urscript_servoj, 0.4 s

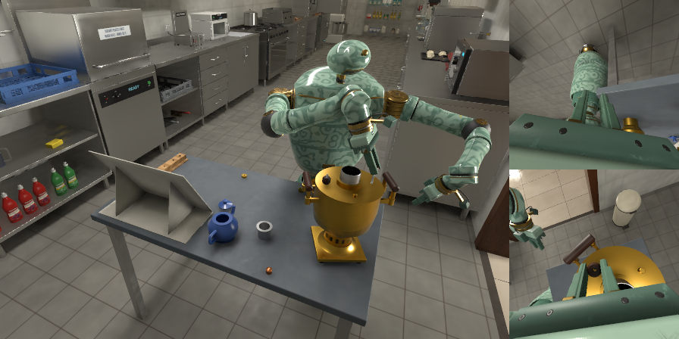R joints 107 9 -62 74 118 -110 36, 609 38 330, 22 42 -88, 89 -45 0, 23. L joints 92 62 -89 99 147 -112 105, 433 299 87, -43 -27 -86, 54 -84 -1, 21. Torso joints 199. Base. Camera 1390 -265 788, -85 -6 -52, -7 100 0
servoj([1.8690, 0.1557, -1.0739, 1.2878, 2.0645, -1.9152, 0.6282]) # right
rq_move(201) # right
servoj([1.6015, 1.0872, -1.5478, 1.7327, 2.5683, -1.9619, 1.8369]) # left
rq_move(207) # left
set_torso([0.199])
set_base([0.000, 0.000, 0.0000])

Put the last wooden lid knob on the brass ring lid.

servoj([1.8501, 0.1588, -1.0789, 1.3077, 2.0443, -1.8999, 0.6298]) # right
rq_move(255) # right
